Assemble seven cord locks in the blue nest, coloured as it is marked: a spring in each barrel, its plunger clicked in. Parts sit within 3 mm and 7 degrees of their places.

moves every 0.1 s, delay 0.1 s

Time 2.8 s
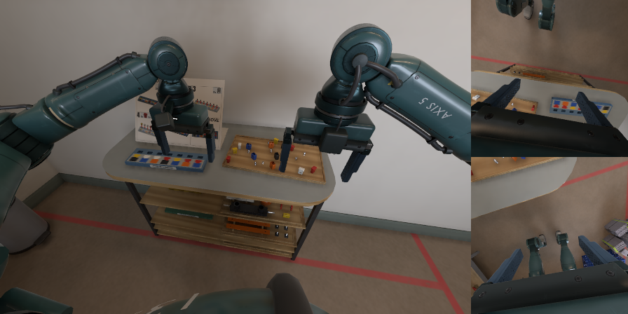C540 R540568316499600501597501475110e599546282 L471574338500600501403500525110e405547313 E513540

hold
B504500496
B515498486
B530496472
B544495459
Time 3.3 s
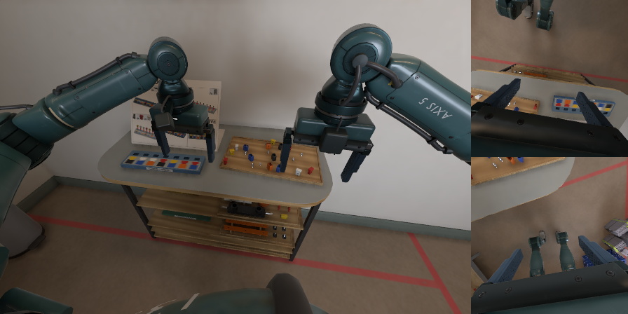C540 R543570319500600501597500475110e601547286 L474576342500600501403500525110e407548315 E513540

B554493450
B560492445
B562491442
B559492444
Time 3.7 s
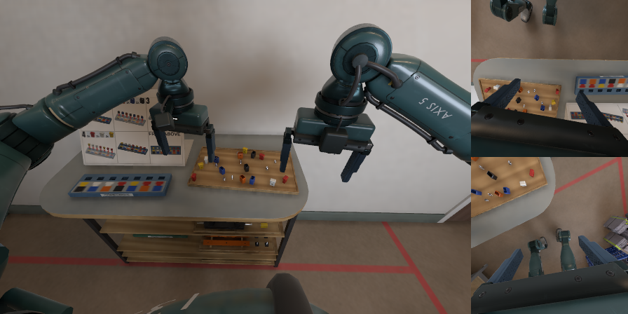C540 R543566320500600501597501475110e600543286 L474572343500600501403500525110e405544313 E513540

B551493452
B541495462
B527497474
B512499488
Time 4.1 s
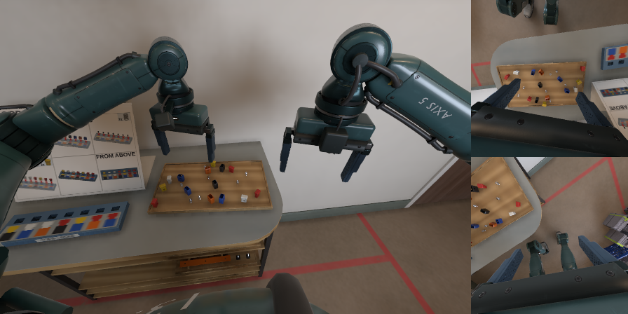C540 R542568314499600500597501475110e600545280 L473574337500600500403500524110e405546309 E513540

hold
hold
hold
hold
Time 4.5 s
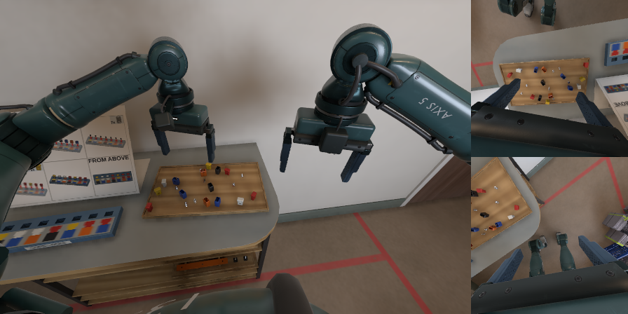C540 R540568313499600501597501476110e600546281 L471574335500600501403500523110e406546310 E513540

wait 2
E507502
E530509
E561518
E587526
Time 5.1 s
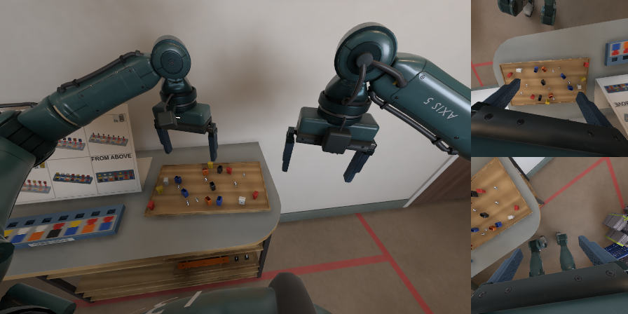C540 R541572317500600501597501474110e600549283 L472578340500600501403500526110e406550316 E515541

E593528
E576523
hold
hold
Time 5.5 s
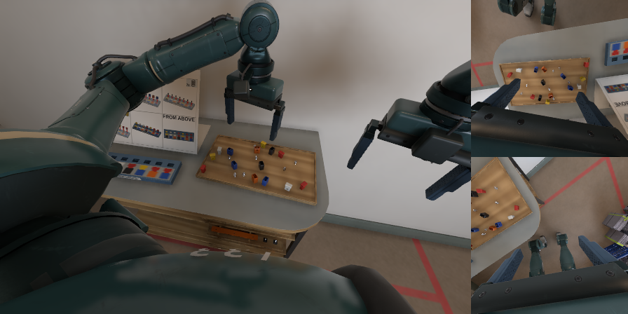C546 R568567299500600501584501445110e613544248 L509573343500600501416500554110e439545340 E535547

hold
hold
hold
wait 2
R501500496 L502504501500498500460
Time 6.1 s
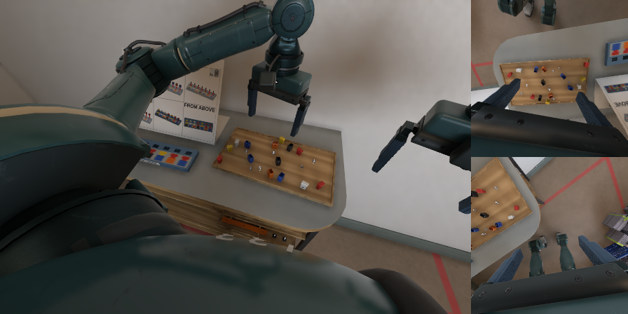C548 R575566292500600501577501436110e614543236 L522572341500600501423500564110e452544347 E540548

R503500490e506494490 L504509503499495500460e501499500
R506500481e513487478 L507517507499490500460e500495500
R509500474e516481470 L510523510500485500460e500491501
R511500466e517478460 L514532513500481500460e505499501
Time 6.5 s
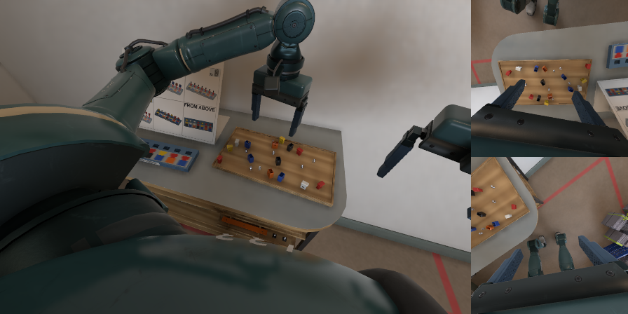C548 R576566288500600501577501436110e617541232 L524575343500600500418500558089e452543347 E540548

R513500460e515475452 L517538516500477500460
R513500460e512477450 L518542517500475500460
R511499464e507485458 L518542517501475500463
R509499472e504495469 L517539515501477500500
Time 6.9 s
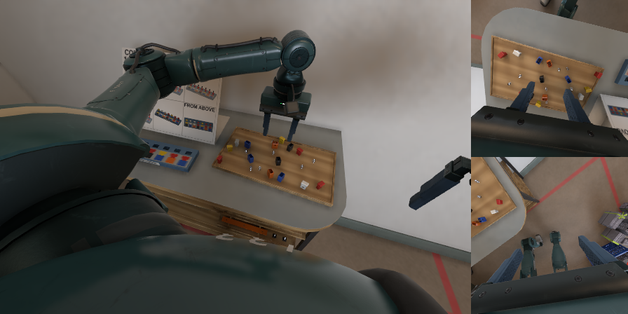C548 R581566272500600501577501436110e623531213 L530590349500600500404500530053e456546347 E540548

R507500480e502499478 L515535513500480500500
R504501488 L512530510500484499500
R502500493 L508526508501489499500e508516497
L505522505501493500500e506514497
